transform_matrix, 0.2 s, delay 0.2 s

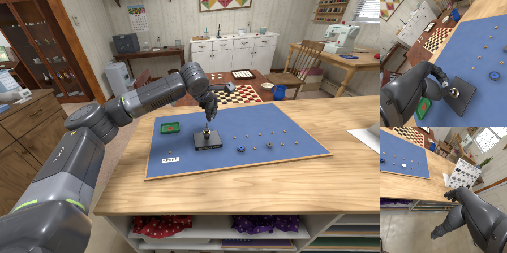R 428 -264 300, 0 0 -100, 100 0 0, 96, tips 15 -12 123, 21 106 124, 4 106 125, -13 107 122, -28 104 102. L 632 273 149, 0 0 -100, -99 -12 0, 10, tips 15 -34 124, 24 -59 125, 7 -60 125, -10 -42 56, -22 -41 51. Base. Head 31 29. Camera 160 53 492, 66 46 -60, 52 -85 -8
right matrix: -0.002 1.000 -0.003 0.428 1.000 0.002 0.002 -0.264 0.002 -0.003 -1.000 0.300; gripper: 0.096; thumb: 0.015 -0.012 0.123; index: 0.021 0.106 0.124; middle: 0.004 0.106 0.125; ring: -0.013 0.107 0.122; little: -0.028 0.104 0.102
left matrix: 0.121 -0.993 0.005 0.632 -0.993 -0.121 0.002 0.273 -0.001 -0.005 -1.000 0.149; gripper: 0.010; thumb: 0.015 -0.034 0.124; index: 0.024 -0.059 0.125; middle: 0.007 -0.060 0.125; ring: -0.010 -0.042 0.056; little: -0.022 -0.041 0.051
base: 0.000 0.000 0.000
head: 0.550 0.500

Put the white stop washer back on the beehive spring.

left matrix: 0.121 -0.993 0.001 0.622 -0.993 -0.121 0.002 0.287 -0.002 -0.001 -1.000 0.137; gripper: 0.000; thumb: 0.016 -0.044 0.121; index: 0.023 -0.054 0.123; middle: 0.006 -0.056 0.123; ring: -0.011 -0.042 0.057; little: -0.021 -0.041 0.052
